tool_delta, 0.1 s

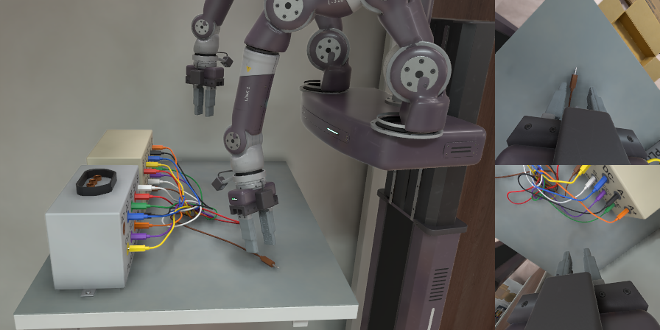R -110 289 1214, -2 100 -4, -87 0 49, 25. L 45 477 828, 20 95 -23, -74 -1 -67, 42. Base. Camera 524, 1 34 94, 100 -4 0

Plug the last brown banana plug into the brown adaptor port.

R500500500 L501499500500500500483 B500500500
